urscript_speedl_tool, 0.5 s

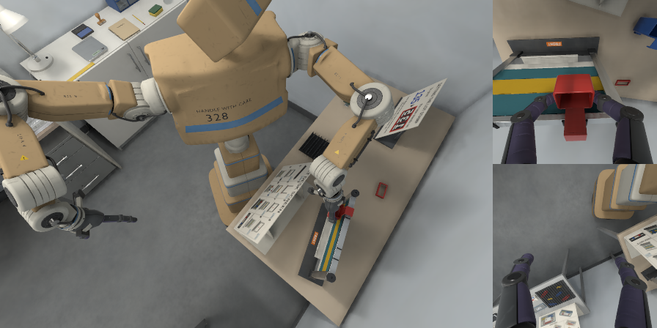R -460 702 112, 0 100 0, 95 0 33, 126, tips 0 -74 146, 0 74 147. L 292 868 196, 35 93 -15, 41 -1 91, 49, tips 0 32 145, 0 -33 146. Base. Camera 1149, -5 91 41, 100 5 0

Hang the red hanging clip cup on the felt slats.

speedl(in_tool([0.000, 0.000, 0.000, 0.00, 0.00, 0.00]), a=5) # right
rq_move(0) # right
set_thumb([0.000, 0.000, 0.000]) # right
set_index([0.000, 0.000, 0.000]) # right
speedl(in_tool([-0.004, -0.001, 0.013, 0.01, 0.00, 0.01]), a=5) # left
rq_move(187) # left
set_thumb([0.000, 0.000, 0.000]) # left
set_index([0.000, 0.000, 0.000]) # left
set_base([0.000, 0.000, 0.000])
